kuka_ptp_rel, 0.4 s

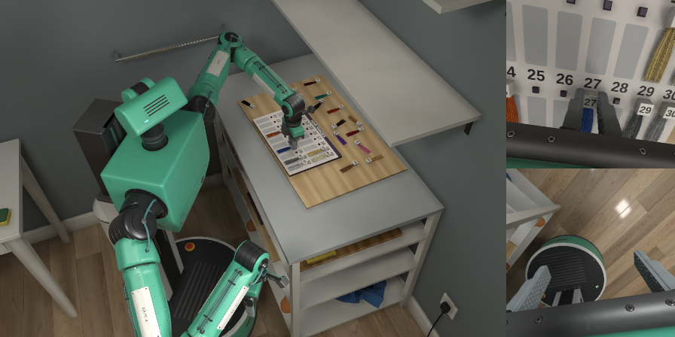R joints 47 51 -42 132 77 -116 67, 425 -253 104, 1 -1 -100, -1 -100 1, 110. L joints 45 95 -62 128 83 -75 73, 371 462 35, -1 -1 -100, 62 -78 0, 17. Torso joints 546. Base. Camera 689 -875 1389, -24 64 -73, 96 28 -7

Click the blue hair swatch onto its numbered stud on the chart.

R: PTP_REL {A1 0.00, A2 -0.06, A3 -0.07, A4 -0.02, A5 -0.07, A6 -0.02, A7 0.03}
L: PTP_REL {A1 -0.05, A2 -0.14, A3 -0.03, A4 -0.23, A5 0.07, A6 -0.08, A7 -0.08}
L: GRIP(32.3)
